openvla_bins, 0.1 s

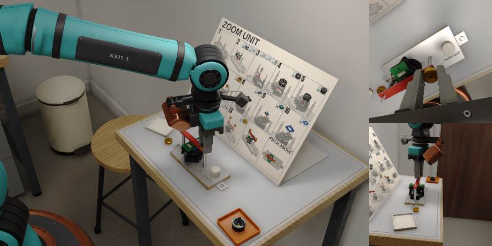R 53 55 1098, 1 79 62, 31 59 -75, 20. Camera 814, -1 -79 -62

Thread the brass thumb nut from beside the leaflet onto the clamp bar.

128 128 128 128 112 115 0
